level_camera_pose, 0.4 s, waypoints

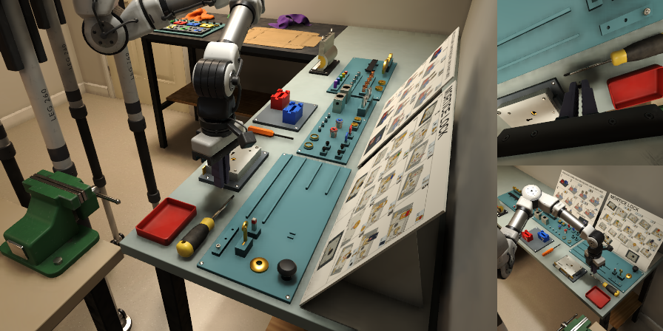R -65 466 637, 0 100 0, -56 0 -83, 7. Camera 529, -1 56 83, 100 2 0
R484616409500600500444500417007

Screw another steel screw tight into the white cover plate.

R483616422500600500516500401000
